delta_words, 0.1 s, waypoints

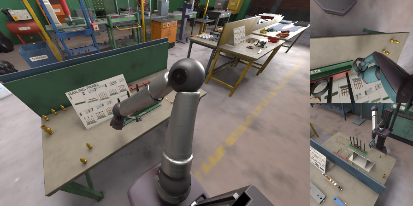R -221 612 450, -17 58 80, -34 73 -60, 1, tips 16 40 124, 23 55 125, 7 56 125, -10 43 56, -22 42 51. Base. Head -31 45. Camera 754, 0 71 71, 100 0 0

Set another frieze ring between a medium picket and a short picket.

R right 35 down 8 away 39 tipaway 8 ccw 22 tipright 10 close 1t501511496i499494498m499494497r500499500l501499501 B500500500 E505501
